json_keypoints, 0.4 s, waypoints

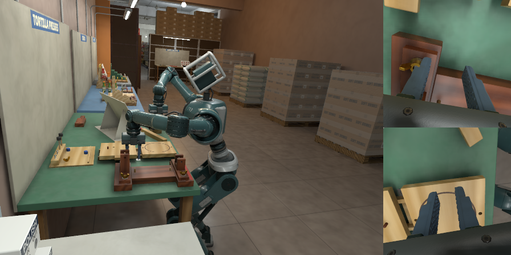R 309 -54 953, 0 0 -100, -95 -33 0, 23. L 399 277 874, 0 0 -100, -98 -21 0, 44. Base. Camera 207 1421 1387, -7 -96 -29, -100 5 8
{"right": {"points": [308.8, -54.3, 1073.0, 329.4, -47.0, 953.1, 288.8, -61.1, 952.9]}, "left": {"points": [399.4, 277.5, 993.7, 367.8, 270.5, 873.8, 430.5, 284.0, 873.6]}, "base": [0.0, 0.0, 0.000]}

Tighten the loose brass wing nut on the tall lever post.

{"right": {"points": [310.5, -54.2, 1073.7, 330.3, -46.7, 953.6, 289.6, -60.7, 953.7]}, "left": {"points": [400.6, 322.3, 993.7, 370.1, 315.3, 873.5, 432.6, 329.1, 873.9]}, "base": [-0.2, -0.1, 0.000]}
